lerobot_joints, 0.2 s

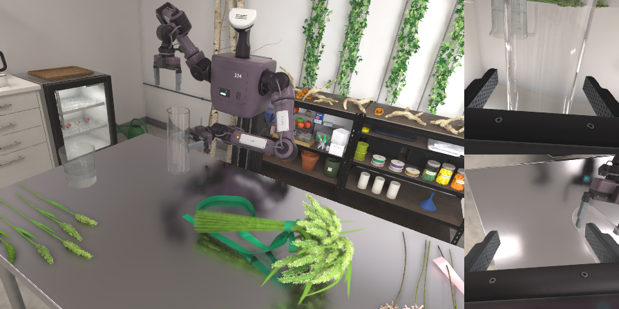R joints 162 33 -128 112 -79 55 154, 392 -172 324, 0 0 -100, 0 100 0, 110. L joints 31 28 -91 119 74 -30 7, 480 -15 131, 97 -26 0, 26 97 0, 110. Torso joints 744. Camera 1364 739 658, -78 -45 -45, -53 85 8
{"right_j1.pos": 162.2, "right_j2.pos": 32.6, "right_j3.pos": -127.7, "right_j4.pos": 112.4, "right_j5.pos": -79.5, "right_j6.pos": 55.5, "right_j7.pos": 154.4, "right_grip.pos": 100, "left_j1.pos": 30.8, "left_j2.pos": 27.7, "left_j3.pos": -90.7, "left_j4.pos": 119.2, "left_j5.pos": 74.1, "left_j6.pos": -29.7, "left_j7.pos": 6.9, "left_grip.pos": 100, "t1.pos": 744.3}

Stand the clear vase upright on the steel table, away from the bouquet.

{"right_j1.pos": 162.1, "right_j2.pos": 32.6, "right_j3.pos": -127.8, "right_j4.pos": 112.3, "right_j5.pos": -79.4, "right_j6.pos": 55.5, "right_j7.pos": 154.3, "right_grip.pos": 100, "left_j1.pos": 26.8, "left_j2.pos": 28.6, "left_j3.pos": -93.1, "left_j4.pos": 124.9, "left_j5.pos": 79.1, "left_j6.pos": -25.6, "left_j7.pos": 0.0, "left_grip.pos": 100, "t1.pos": 744.4}
